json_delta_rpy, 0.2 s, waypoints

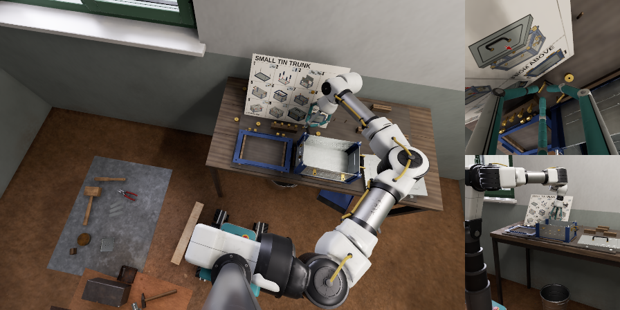R 670 -184 64, -10 18 -98, -88 -48 0, 21, tips 0 -17 199, 15 8 199, -15 9 199. Base. Camera 44 9 1051, 34 11 -93, 29 -96 0

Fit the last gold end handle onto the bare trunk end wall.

{"arm": {"position": {"x": -0.9, "y": -1.3, "z": -20.8}, "rotation": {"roll": 0.1, "pitch": -0.1, "yaw": 0.0}, "thumb": {"thumb_x": 0.0, "thumb_y": 0.4, "thumb_z": 0.0}, "index": {"index_x": -0.5, "index_y": -0.1, "index_z": -0.1}, "middle": {"middle_x": 0.5, "middle_y": 0.0, "middle_z": -0.1}}, "base": {"forward": -0.1, "left": 0.0, "turn_left": 0.0}}
